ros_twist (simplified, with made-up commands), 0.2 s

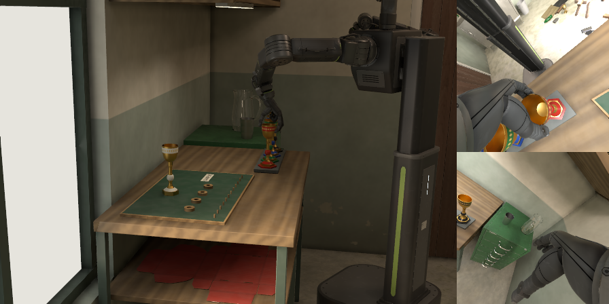R 441 -340 1184, 0 0 -100, 97 26 0, 81, tips 13 -10 103, 18 89 104, 3 90 105, -11 90 102, -24 88 86. L 393 298 941, 28 19 -94, 77 53 34, 56, tips 13 -6 105, 20 -74 105, 5 -75 105, -8 -36 47, -19 -35 43. Base. Camera -1011 2184 1394, 63 -74 -23, -76 -65 1

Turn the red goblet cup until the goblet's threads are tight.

right_twist: {linear: {x: 0.000, y: 0.000, z: 0.000}, angular: {x: 0.00, y: 0.00, z: 0.00}}
right_gripper: {position: 0.081}
right_thumb: {thumb_x: 0.000, thumb_y: 0.000, thumb_z: 0.000}
right_index: {index_x: 0.000, index_y: 0.000, index_z: 0.000}
right_middle: {middle_x: 0.000, middle_y: 0.000, middle_z: 0.000}
right_ring: {ring_x: 0.000, ring_y: 0.000, ring_z: 0.000}
right_little: {little_x: 0.000, little_y: 0.000, little_z: 0.000}
left_twist: {linear: {x: -0.005, y: -0.001, z: 0.001}, angular: {x: 0.02, y: 0.02, z: 2.18}}
left_gripper: {position: 0.065}
left_thumb: {thumb_x: 0.003, thumb_y: 0.018, thumb_z: 0.000}
left_index: {index_x: 0.000, index_y: -0.015, index_z: 0.000}
left_middle: {middle_x: 0.005, middle_y: -0.007, middle_z: 0.000}
left_ring: {ring_x: 0.000, ring_y: 0.006, ring_z: 0.018}
left_little: {little_x: 0.004, little_y: 0.005, little_z: 0.018}
cmd_vel: {linear: {x: 0.000, y: 0.000}, angular: {z: 0.00}}
